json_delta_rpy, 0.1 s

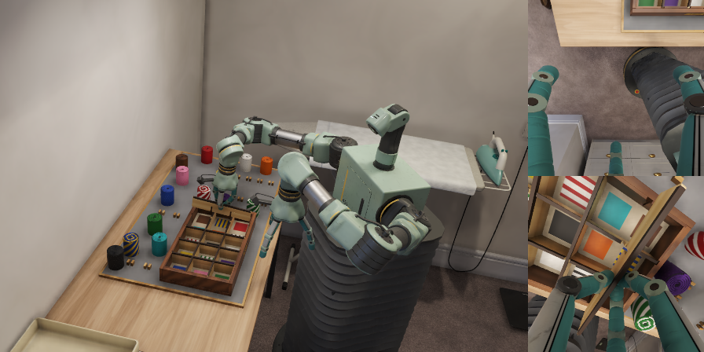R 471 -269 936, 5 -4 -100, -51 -86 0, 0, tips 0 -11 146, 4 4 146, -5 4 145. L 422 164 1126, 0 0 -100, 0 -100 0, 142, tips 0 82 147, 71 -41 147, -71 -41 147. Base. Camera 899 1118 2014, -32 -78 -54, -94 32 10

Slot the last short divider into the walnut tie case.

{"right": {"position": {"x": 0.1, "y": -0.3, "z": -1.6}, "grip": 0.23}, "left": {"position": {"x": -0.2, "y": -0.3, "z": 0.1}}}
